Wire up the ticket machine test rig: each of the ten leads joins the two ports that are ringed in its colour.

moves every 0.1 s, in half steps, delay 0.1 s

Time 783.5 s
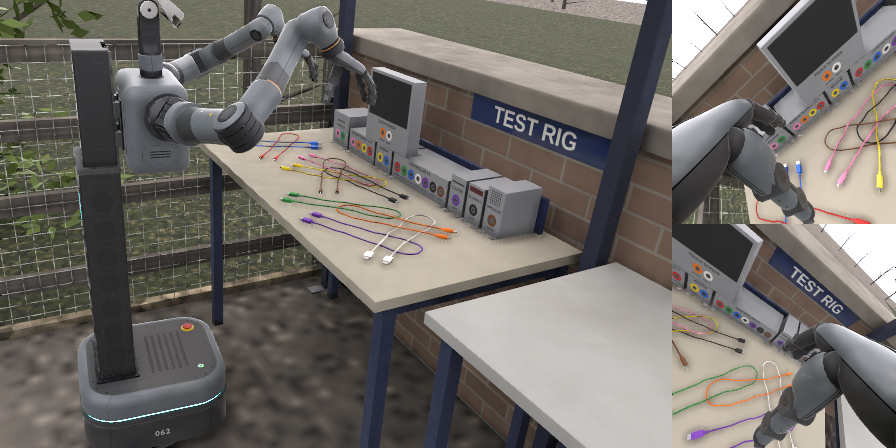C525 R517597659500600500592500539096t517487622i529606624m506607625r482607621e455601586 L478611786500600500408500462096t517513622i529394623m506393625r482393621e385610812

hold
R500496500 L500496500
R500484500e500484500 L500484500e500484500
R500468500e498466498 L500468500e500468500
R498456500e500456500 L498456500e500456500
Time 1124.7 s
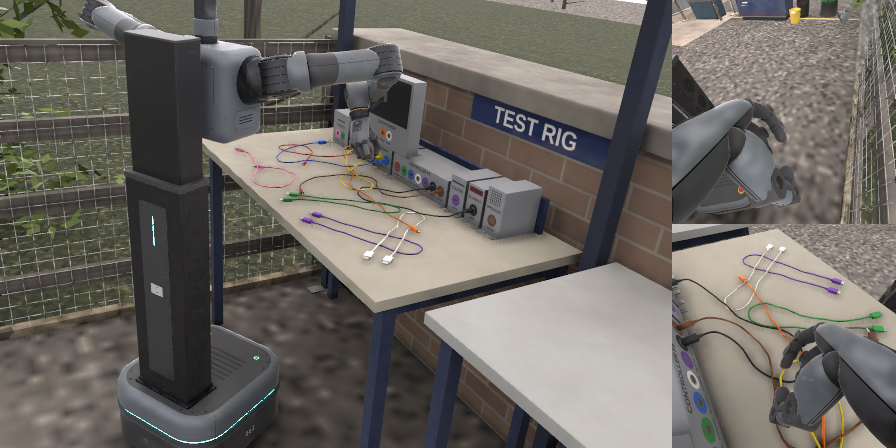C525 R547660726553585504460529413013t517526607i526567609m506544575r487540566e540575676 L356647786463588529536485592018t517478608i526429609m506456574r487459566e320566756

R528502390498532504500
R528504390498532502500
R528504392498532502500
R528506394498532504500
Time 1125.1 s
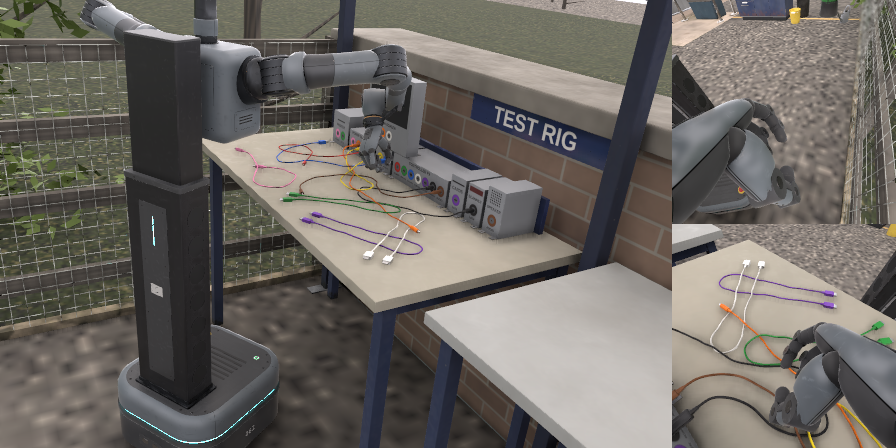C525 R553661702551586491440528425013t517526607i526567609m506544575r487540566e542573656 L356647786463588529536485592018t517478608i526429609m506456574r487459566e320566756

R529508397498534504500
R530510395498534502500
R530514395500534502500
R531518397500534502500
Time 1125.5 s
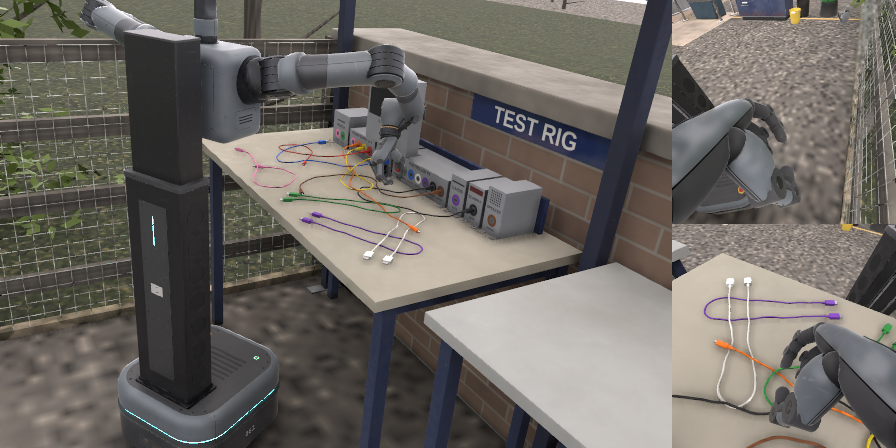C525 R559663678545587478422526443013t517526607i526567609m506544575r487540566e538571639 L356647786463588529536485592018t517478608i526429609m506456574r487459566e320566756

R533524401500536504500
R532530409500536504500
R528540429500532502500
R524546448500524500500
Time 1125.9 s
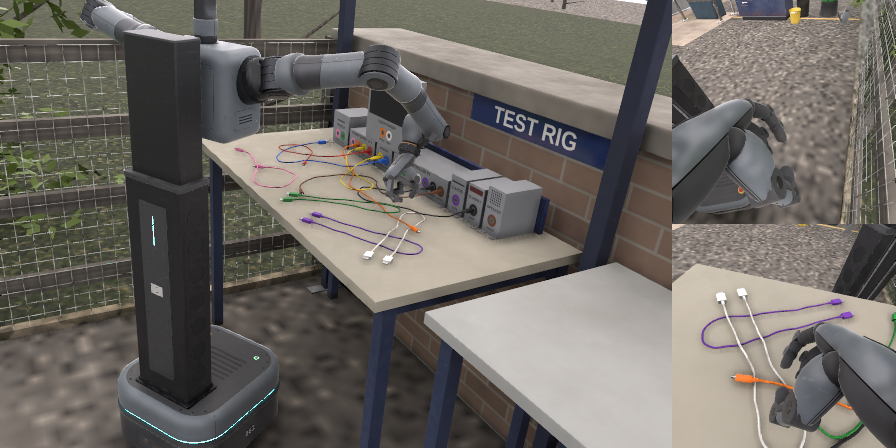C525 R566670655534588466408523469013t517526607i526567609m506544575r487540566e534571628 L356647786463588529536485592018t517478608i526429609m506456574r487459566e320566756

R517544474500514500500
R509534493
R502518500
hold
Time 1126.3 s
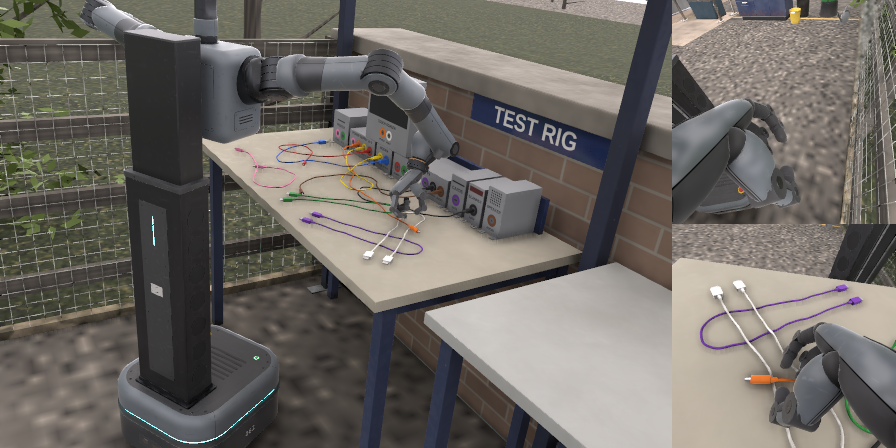C525 R569678651531588463406523475013t517526607i526567609m506544575r487540566e536573631 L356647786463588529536485592018t517478608i526429609m506456574r487459566e320566756

hold
R500500500
hold
hold
R503502494
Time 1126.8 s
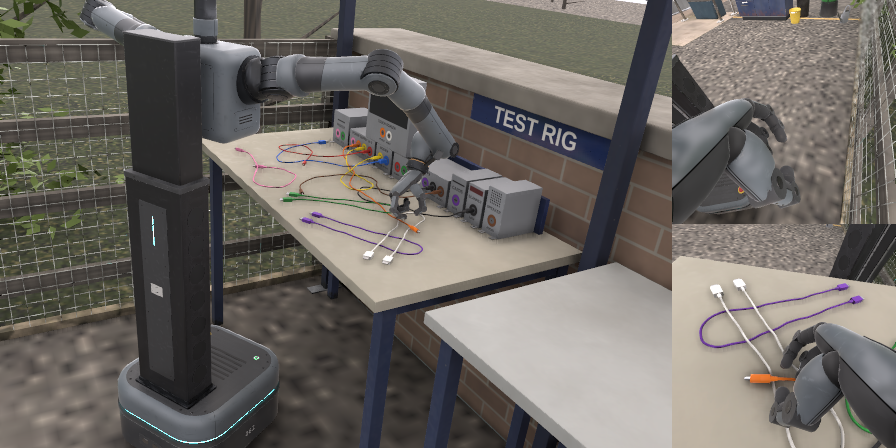C525 R569678651532588464406523474013t517526607i526567609m506544575r487540566e536573631 L356647786463588529536485592018t517478608i526429609m506456574r487459566e320566756

R503502490
R501502488
R499504490
R499504492
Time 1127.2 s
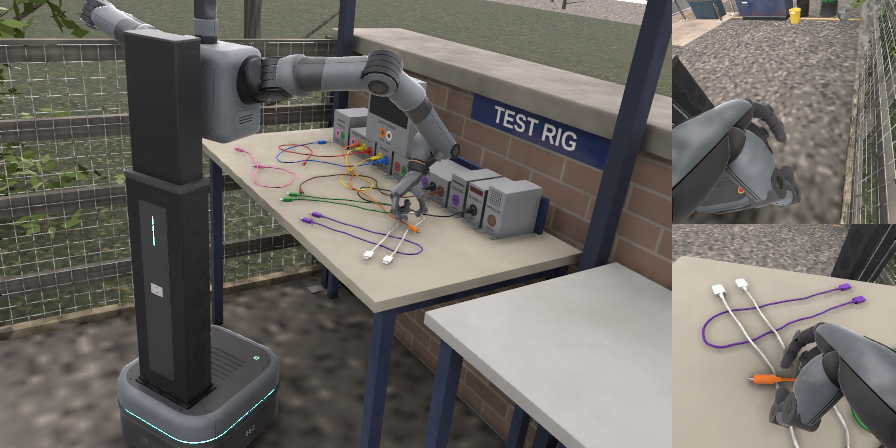C525 R569678649532588464406523474013t517526607i526567609m506544575r487540566e536573630 L356647786463588529536485592018t517478608i526429609m506456574r487459566e320566756

R499504492502498502500
R499504492
R501506490
R501506490
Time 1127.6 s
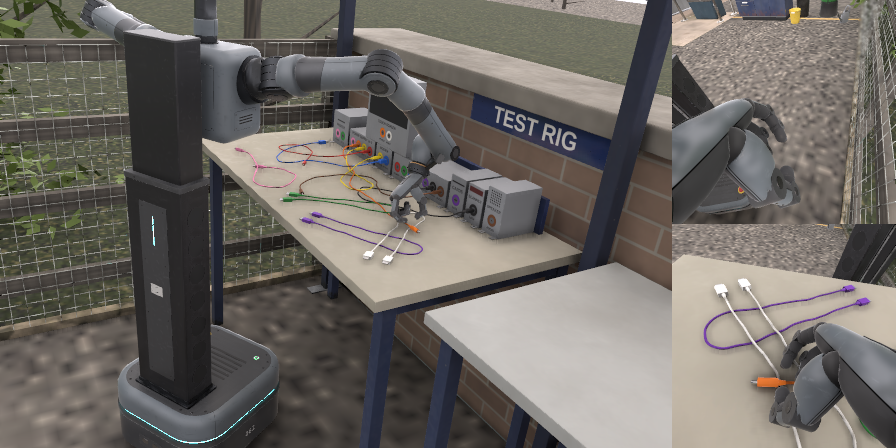C525 R569679647531588465406522474013t517526607i526567609m506544575r487540566e536573630 L356647786463588529536485592018t517478608i526429609m506456574r487459566e320566756

R501506492
R503508494500498500500
R503508494
R502508496
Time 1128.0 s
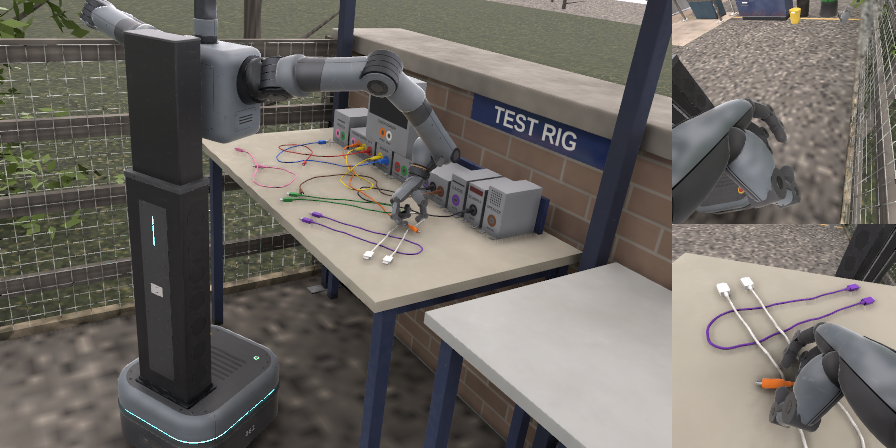C525 R569681646531588465406522473013t517526607i526567609m506544575r487540566e536574630 L356647786463588529536485592018t517478608i526429609m506456574r487459566e320566756

R502510498
R502510498
R502508498
R500508498
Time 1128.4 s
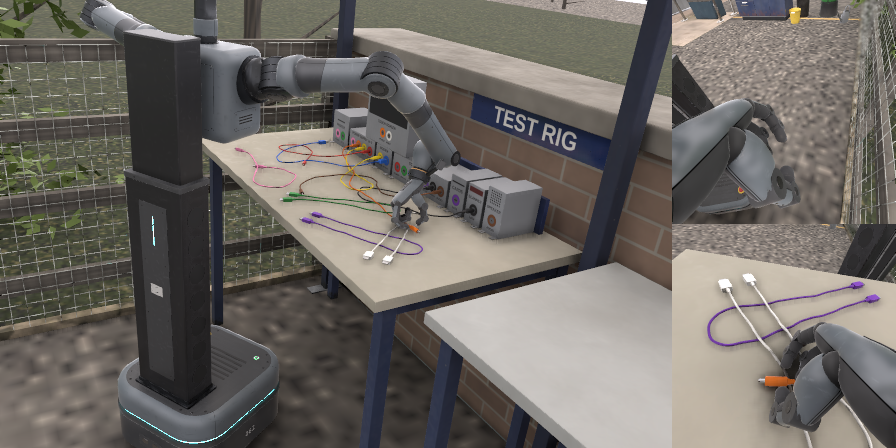C525 R570683645531588465406522473013t517526607i526567609m506544575r487540566e536575631 L356647786463588529536485592018t517478608i526429609m506456574r487459566e320566756

R498508500
R500508500e505502511
R500500500i500500501
Rr500501501
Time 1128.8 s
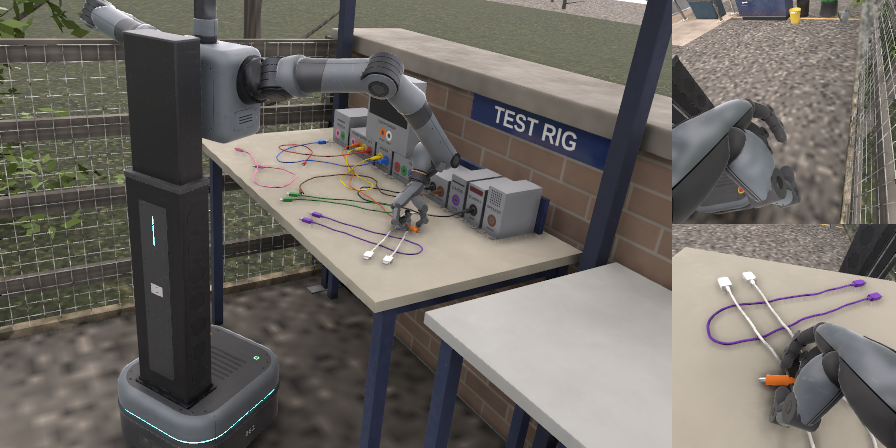C525 R570684645531588465406522473012t517526607i526566608m506544575r487540566e537575632 L356647786463588529536485592018t517478608i526429609m506456574r487459566e320566756

hold
hold
hold
Ri500501500
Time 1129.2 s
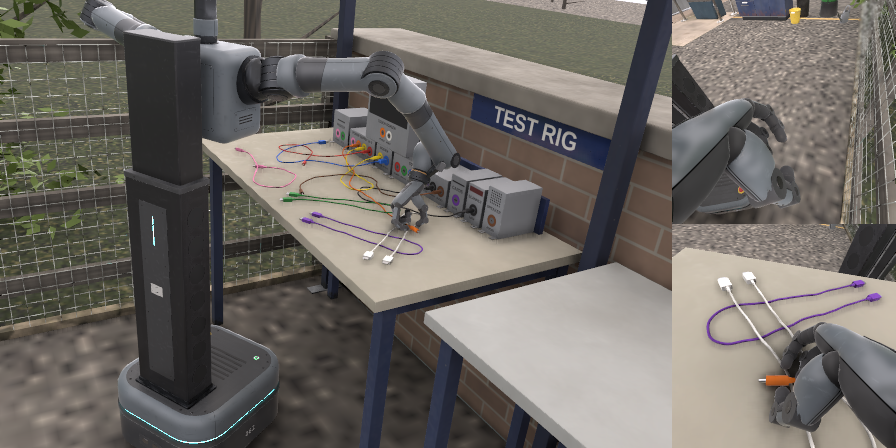C525 R570684645531588465406522473013t517526607i526566609m506544575r487540567e537575632 L356647786463588529536485592018t517478608i526429609m506456574r487459566e320566756

Rt500503500i500497500
R500502500t500505500i500495500
R500504500
R500506500i500495500
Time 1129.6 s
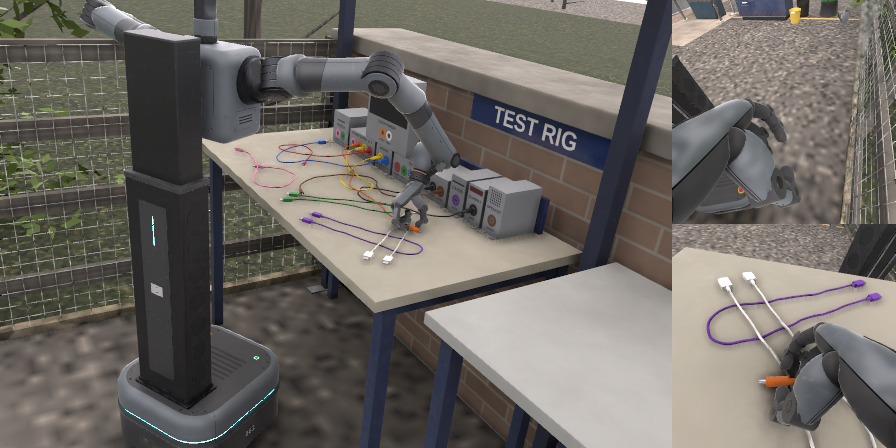C525 R570684645531588465406522473008t517529607i525563609m506544575r487540567e537575632 L356647786463588529536485592018t517478608i526429609m506456574r487459566e320566756

R500508500i500495500
R502508500t500496500i500495500
R502510500t500496500i500495500
Ri500495500
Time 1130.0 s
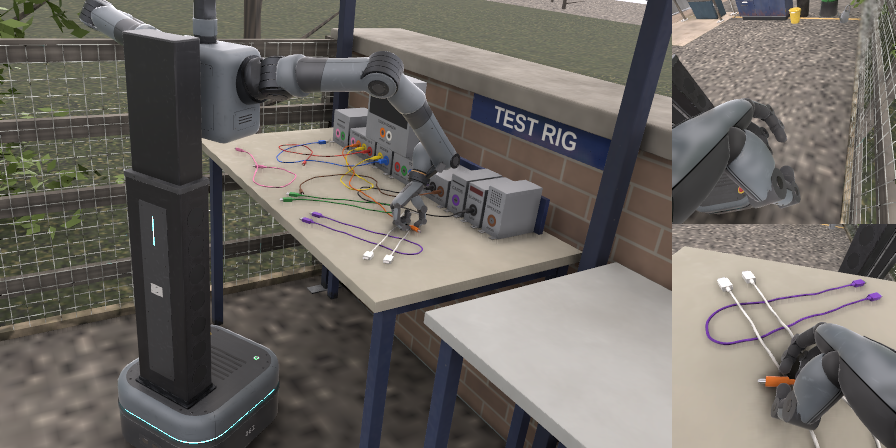C525 R570684645531588465406522473005t517530607i525558609m506544575r487540567e537575632 L356647786463588529536485592018t517478608i526429609m506456574r487459566e320566756

Ri500496500
Ri500496500
R502504500i500496500
R502496500i500496500
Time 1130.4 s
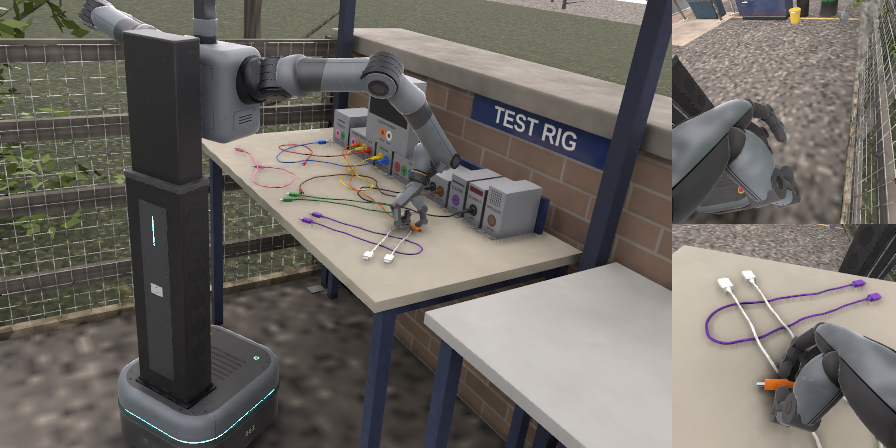C525 R570684645531589466406522473006t517527608i525553608m506544575r487540566e537575632 L356647786463588529536485592018t517478608i526429609m506456574r487459566e320566756

R502486500i500496499
R502478500i500496499
R500474500t500503499i500499499r500500499
R498474500t500503500i500499500
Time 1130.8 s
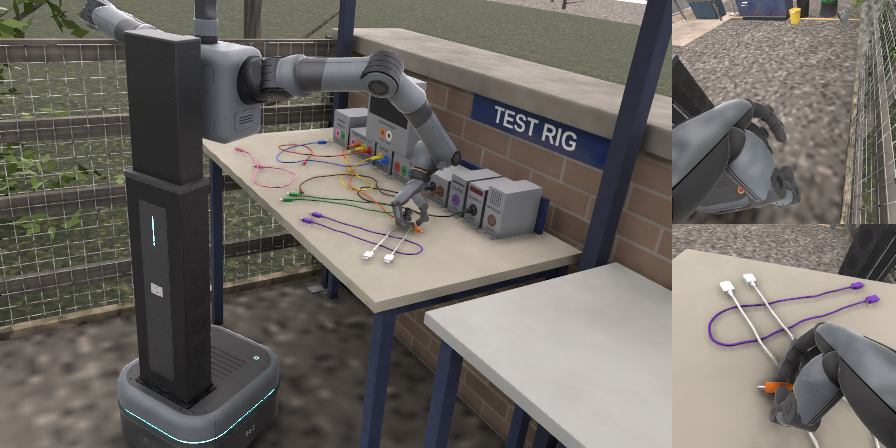C525 R570681645531588465406522473003t517527607i524548608m506544575r487541567e536573630 L356647786463588529536485592018t517478608i526429609m506456574r487459566e320566756

R500478500t500505500i500499500
R502484500t500505500i500502501
R500490500t500506500r500500501
R500494500t500506500
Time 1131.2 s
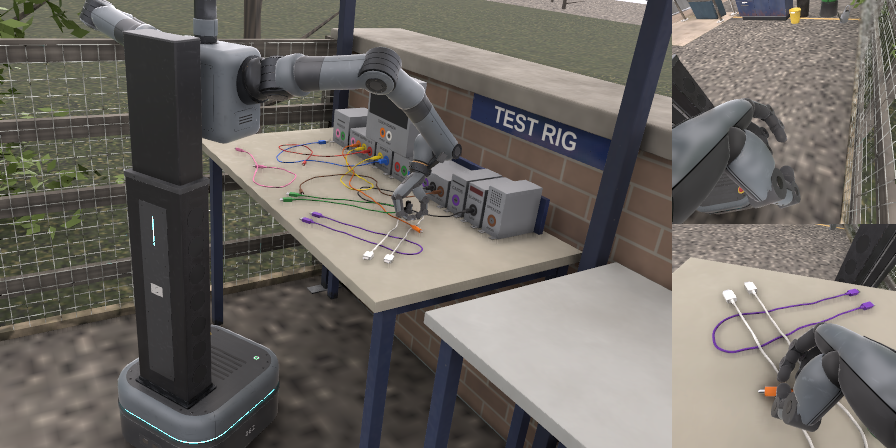C525 R570677645531588465406523473000t517532607i524549608m506544575r487541566e534572628 L356647786463588529536485592018t517478608i526429609m506456574r487459566e320566756

R500498500t500506500
Rt500505500
Rt500505500
Rt500498500i500506500
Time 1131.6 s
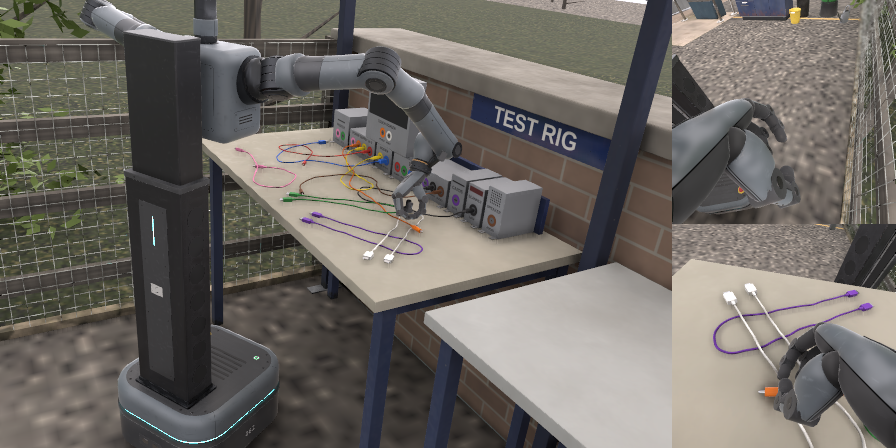C525 R570676645531588465406523473000t517538608i524551609m506544575r487541567e534572628 L356647786463588529536485592018t517478608i526429609m506456574r487459566e320566756

Rt500492500i501511500
Rt500486501i501515500
hold
hold
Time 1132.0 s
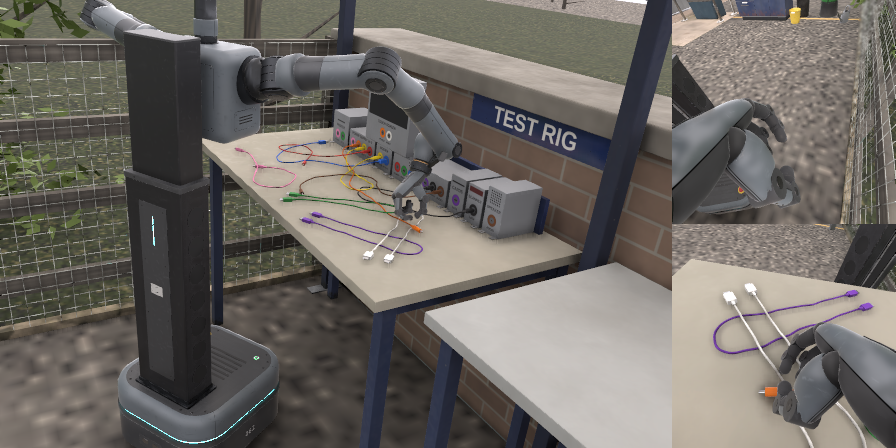C525 R570676645531588465406522473008t517529608i525564609m506544575r487541567e534572628 L356647786463588529536485592018t517478608i526429609m506456574r487459566e320566756

Rt500498499
Ri500501500
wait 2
R496494504502500502500
R493490509506500505500
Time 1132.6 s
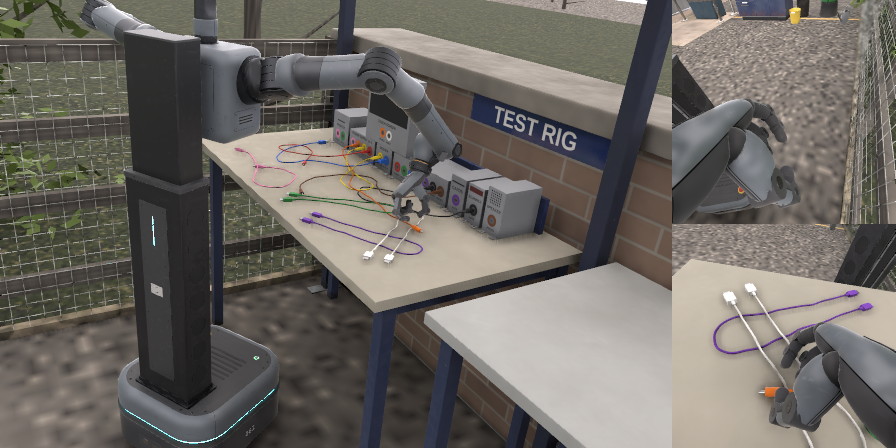C525 R570676645531588465406522473014t517526608i526568609m506544575r487541567e534572628 L356647786463588529536485592018t517478608i526429609m506456574r487459566e320566756

R491496513509500507500
R488506515511500507500
R491510513508500505500
R493510507504500504500
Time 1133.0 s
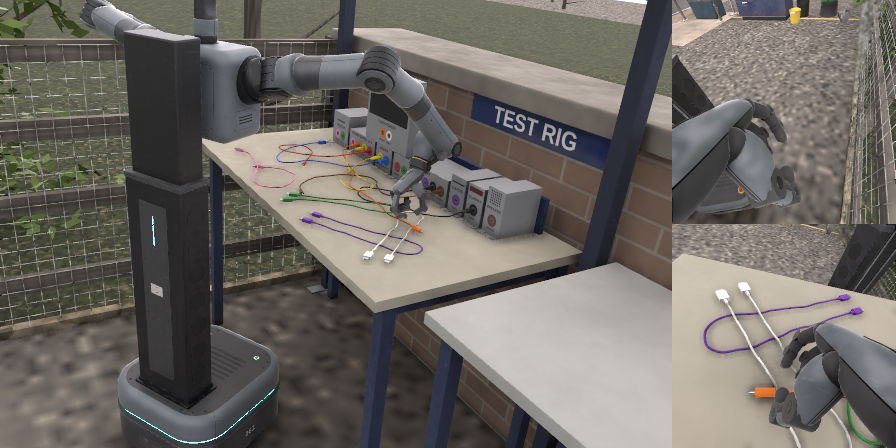C525 R568676648527592470405520474014t517525608i526568609m506544575r487541567e534571627 L356647786463588529536485592018t517478608i526429609m506456574r487459566e320566756

R498508504
hold
hold
hold
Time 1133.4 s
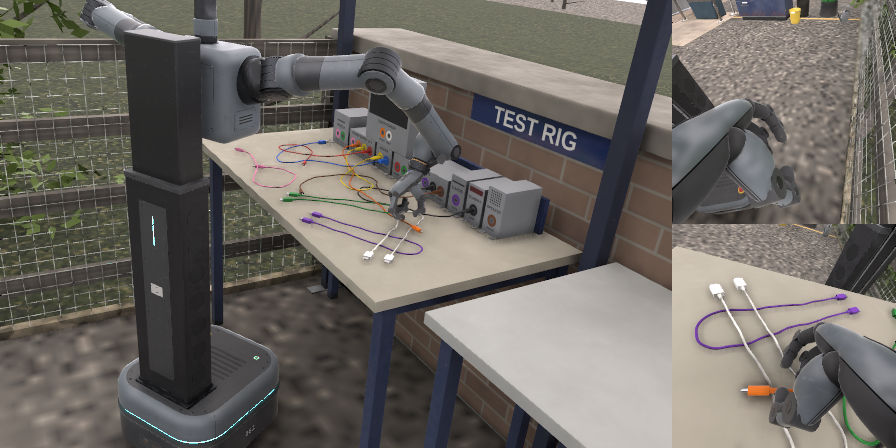C525 R567677649526592472405518475014t517525608i526568609m506544575r487541567e534572628 L356647786463588529536485592018t517478608i526429609m506456574r487459566e320566756

R500500498i500499500
R505502494502498500500
R507504493t500501500
R509504495500498500500
R508504497500498500500
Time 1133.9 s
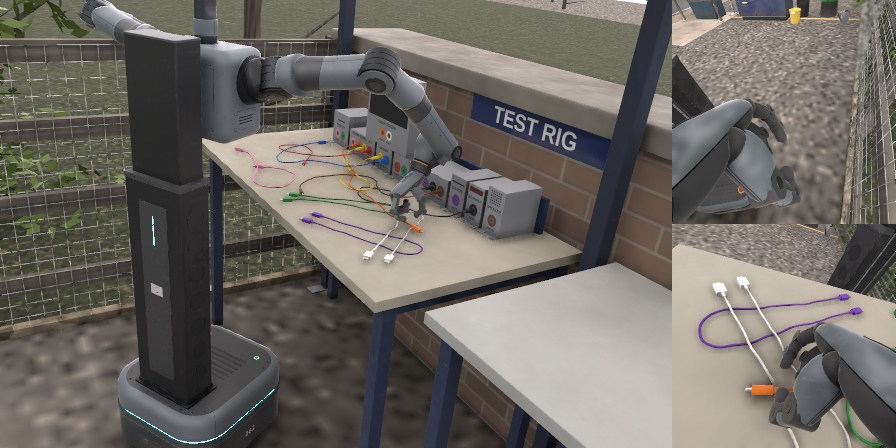C525 R568678648526593473405519473013t517526608i526567609m506544575r487541567e535572628 L356647786463588529536485592018t517478608i526429609m506456574r487459566e320566756

R508504497500496500500
R508506497
R507506495500498498500
R505508494500498498500
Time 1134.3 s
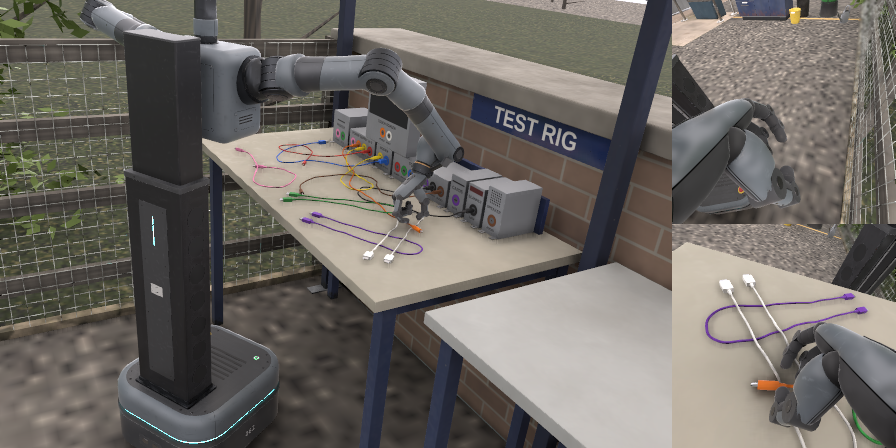C525 R570679647527593473406519472013t517526608i526567609m506544575r487541567e535573629 L356647786463588529536485592018t517478608i526429609m506456574r487459566e320566756

R505508494502498500500
R504508496
R504508496500498500500
R502510496
